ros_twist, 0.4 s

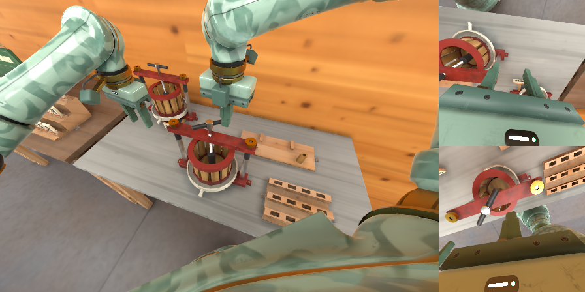R 404 -136 1128, -1 -1 -100, -70 -72 1, 0. L 527 92 1093, 0 0 -100, 71 70 0, 50. Base. Camera 130 -24 1391, 59 -20 -78, -32 -95 0

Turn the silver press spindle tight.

right_twist: {linear: {x: 0.052, y: 0.128, z: -0.004}, angular: {x: 0.01, y: -0.01, z: 0.20}}
right_gripper: {position: 0.000}
left_twist: {linear: {x: -0.032, y: 0.204, z: 0.001}, angular: {x: 0.00, y: 0.00, z: 0.00}}
left_gripper: {position: 0.050}
cmd_vel: {linear: {x: 0.000, y: 0.000}, angular: {z: 0.000}}
